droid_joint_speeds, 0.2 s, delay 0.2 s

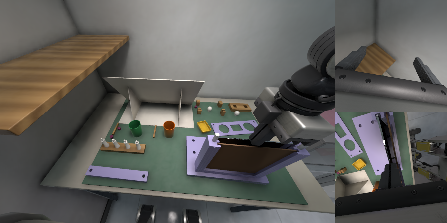R joints 140 58 -126 138 -66 79 160, 285 -209 255, -1 0 -100, -100 2 1, 2. L joints 151 5 -112 37 -97 94 -131, 533 209 742, 73 50 -45, 57 -82 0, 110. Torso joints 416. Base. Head 5 46. Camera 120 6 510, 69 6 -72, 8 -100 0

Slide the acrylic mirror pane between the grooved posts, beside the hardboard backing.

[0.00, 0.00, 0.00, 0.00, 0.00, 0.00, 0.00, 1.00, 0.00, -0.01, 0.00, -0.01, 0.00, 0.00, 0.00, 0.00, 0.000, 0.000, 0.000, 0.00, 0.00, 0.00]
